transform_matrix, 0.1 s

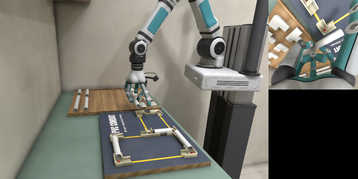R 465 160 80, 1 0 -100, 97 22 1, 28, tips 0 -9 146, 111 -36 130, 17 23 146, -17 23 146, 20 6 93. Base. Camera 468 1034 387, 1 -96 -28, -100 -1 3
matrix: -0.222 0.975 0.009 0.465 0.975 0.222 -0.002 0.160 -0.004 0.009 -1.000 0.080; gripper: 0.028; thumb: 0.000 -0.009 0.146; index: 0.111 -0.036 0.130; middle: 0.017 0.023 0.146; ring: -0.017 0.023 0.146; little: 0.020 0.006 0.093
base: 0.000 0.000 0.000

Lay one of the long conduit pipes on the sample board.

matrix: -0.223 0.975 0.004 0.422 0.975 0.223 0.003 0.198 0.002 0.004 -1.000 0.080; gripper: 0.013; thumb: 0.000 -0.003 0.143; index: 0.112 -0.037 0.129; middle: 0.014 0.017 0.144; ring: -0.014 0.018 0.144
